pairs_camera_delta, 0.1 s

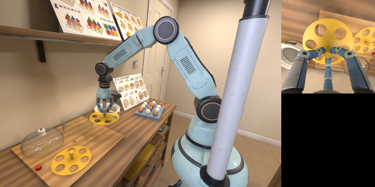R -211 104 753, -10 94 34, -75 16 -64, 16, tips 0 -17 146, 13 7 146, -13 8 146. Base. Camera 540, 8 -94 -34

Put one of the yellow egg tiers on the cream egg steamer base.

position x=+6 y=-23 z=+44 rotation rx=+0.2 ry=+0.4 rz=-0.2 grip=-15 thumb thumb_x=+0 thumb_y=+16 thumb_z=-8 index index_x=-20 index_y=-11 index_z=-13 middle middle_x=+20 middle_y=-12 middle_z=-13 | base forward=+0 left=+0 turn_left=+0.0
